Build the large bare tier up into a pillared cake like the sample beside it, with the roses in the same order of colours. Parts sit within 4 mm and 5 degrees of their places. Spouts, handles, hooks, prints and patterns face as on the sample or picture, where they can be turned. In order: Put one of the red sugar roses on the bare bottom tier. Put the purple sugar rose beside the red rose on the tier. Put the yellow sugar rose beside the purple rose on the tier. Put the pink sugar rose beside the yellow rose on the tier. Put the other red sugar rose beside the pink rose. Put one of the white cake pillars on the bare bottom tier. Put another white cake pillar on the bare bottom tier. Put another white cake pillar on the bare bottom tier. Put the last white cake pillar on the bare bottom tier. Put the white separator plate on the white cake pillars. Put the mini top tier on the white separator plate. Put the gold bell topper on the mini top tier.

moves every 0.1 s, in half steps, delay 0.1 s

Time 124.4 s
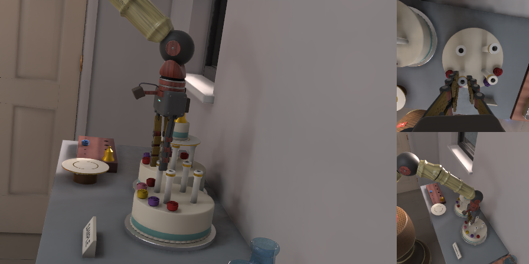C512 R488581529500600500539500408019e398459545

hold
R494504500502498501515
R497498500
R497496500500500500500
R496496502
hold
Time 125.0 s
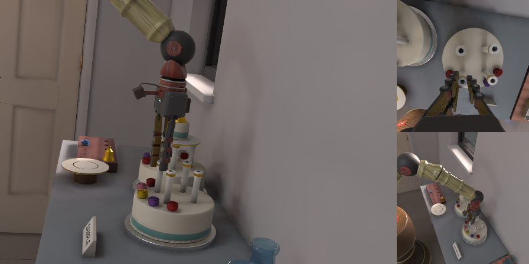C512 R489581529500600500540501408019e398459545

Re514496499
hold
hold
hold
hold
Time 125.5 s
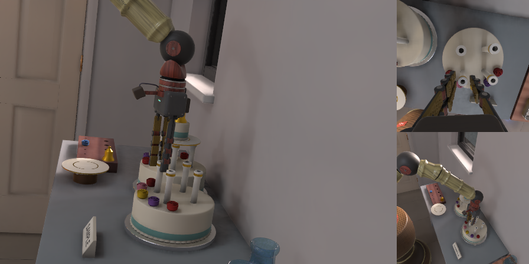C512 R488581529500600500540500408034e398458545

R497482500
R497470500
R497460500500502497500
R496460502500506494497
R495462503497512485500
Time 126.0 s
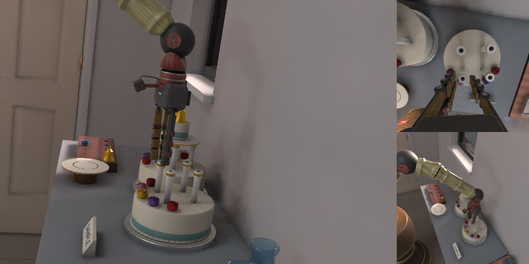C512 R488576529501600500539500408034e396456545

R492468506497520476500
R484474513498524472500
R480482517499524470500
R477492520501524469500
R476500522503524469500
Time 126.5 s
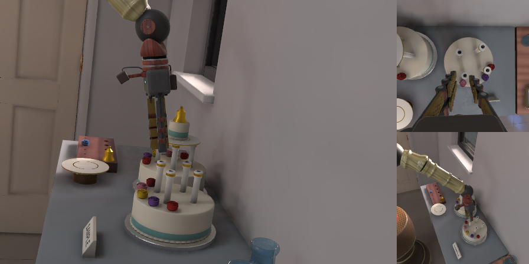C512 R486570532523597496520492402031e383447548

R476504522505522467500e453478515
R476506522506522468500e460482513
R477508520508522470500e464488511
R477510520509520468500e467496511
R477510520510520467500e474498509
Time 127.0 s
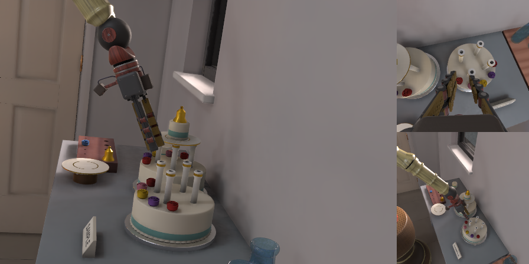C512 R480572537548587493497494400031e369442552

R477510517512520468500e479500506
R477510517513518469500
R476512519515516468500
R476510522516514466500
R476510519517514468500
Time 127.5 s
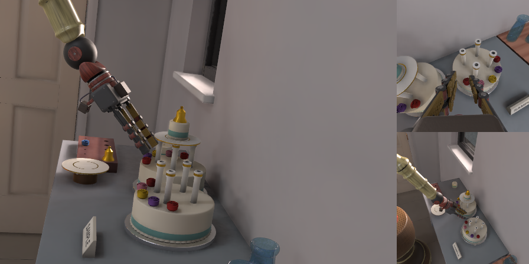C512 R475575542570571492481509402031e363442554

R477510517517514468500
R477510517519512469500
R474514518522508469500
R476512516523504467500
R473514516525500468500
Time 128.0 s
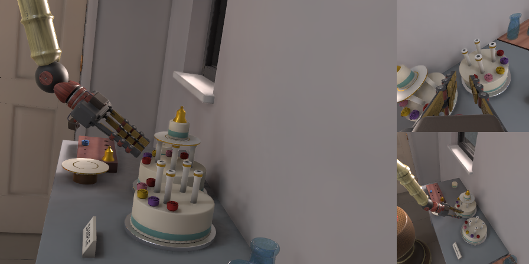C512 R469579546587550495476532408031e366448554

R473512516526496470500
R473512516528494471500
R473512516526492473500
R471514515528488477500
R469516515533486481500
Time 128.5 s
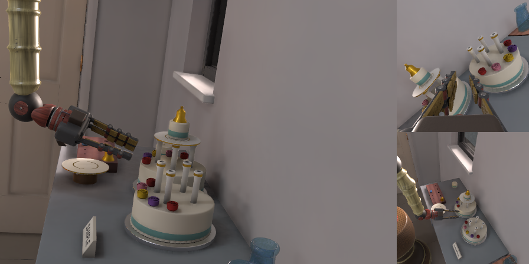C512 R462582550596526507490557418031e376460549

R469514515534484485500
R469514515533482486500
R468514512533480489500
R468516512533480492500
R468514512532478493500
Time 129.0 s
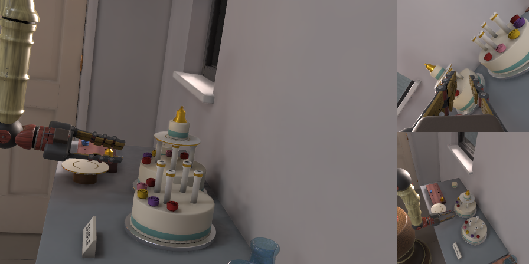C512 R455587554596510527509579439031e385474537

R468514512531478498500
R467516511530478505500
R467516511529476509500
R464514511528476514500
R465514510525476517500
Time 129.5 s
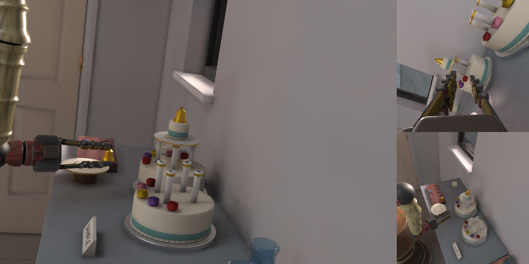C512 R447591557589502547516593466031e388485524

R465516510526476519500
R465516510526476519500
R464516508524476521500
R464516508521478521500
R462516507514476515500
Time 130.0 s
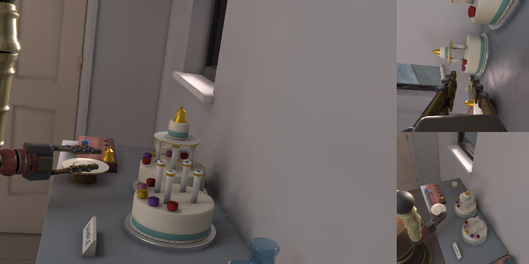C512 R438596559576503564503600491031e387489513

R457518507508474509500
R445526508502468504500
R434532509500464503500
R428540510499462502500
R431544507497464503500
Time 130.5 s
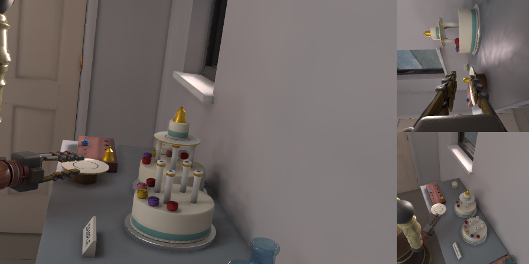C512 R425603561556504582498600496031e386495504

R449540507497474503500
R472530505499484502500
R488516505
hold
R497498500
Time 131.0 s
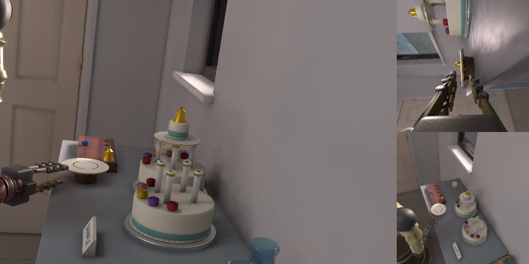C512 R416611562542505591497600496031e387503498

hold
hold
hold
R500496500
hold
hold
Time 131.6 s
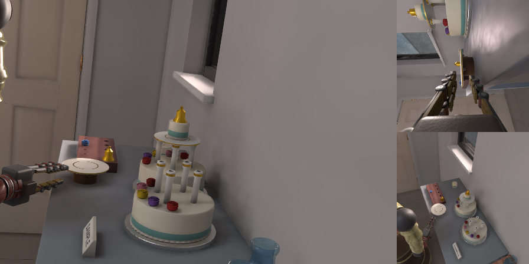C512 R416611562542505591497600495031e387503498

hold
R495498509501500498497
R493498520503500497500
R491500535507500495500
R493500542508500497500
R499500538
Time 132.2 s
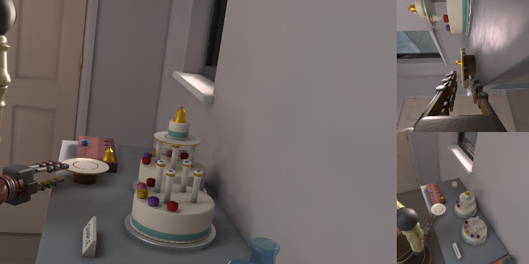C512 R415612567542502591499600498028e389505500

R505496531
R508496528
R509496526
R509498523
R507498519
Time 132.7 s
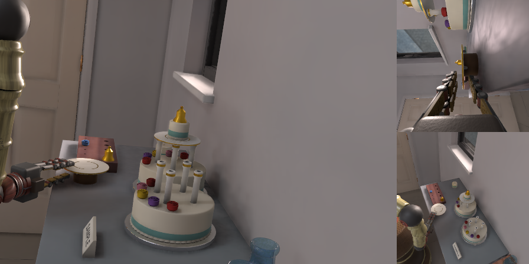C512 R418612575542501591500600500028e395507506

R502498513
R499496504
hold
R498496499501500498472
hold
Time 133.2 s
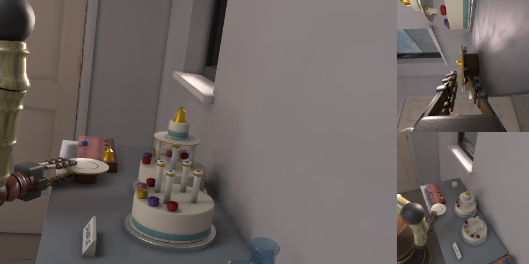C512 R419612577542500591500600500028e396507508

R499498502500500500500
hold
hold
hold
hold
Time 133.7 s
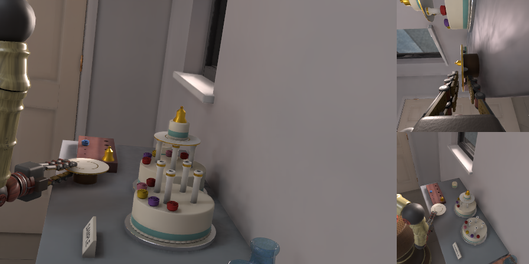C512 R419612577542500591500600500017e397507508

R497496500
hold
hold
hold
hold
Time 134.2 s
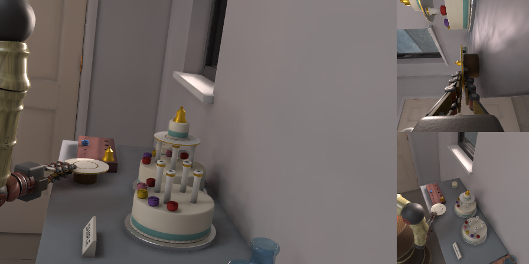C512 R419612577542500591500600500004e396507508

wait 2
R497486500
R498472499
R501456496500508500500
R508448491501516498500
R521444476501524498500
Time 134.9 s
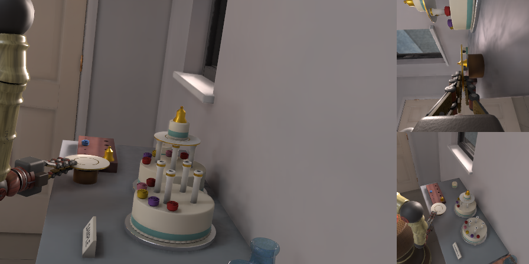C512 R419607577544501590499600499004e395502509

R535448462501532498500
R545452454501536498500
R546458453501538498500
R549458452501538498500
R548458454501538498500
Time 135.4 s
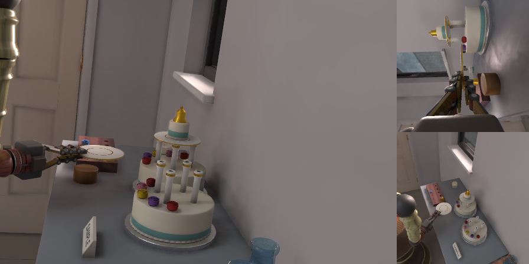C512 R429595567567500574500600500004e388491510

R549458455501538498500
R551458457500538500500
R554458459500538500500
R554458462500538497500
R555458463500538497500
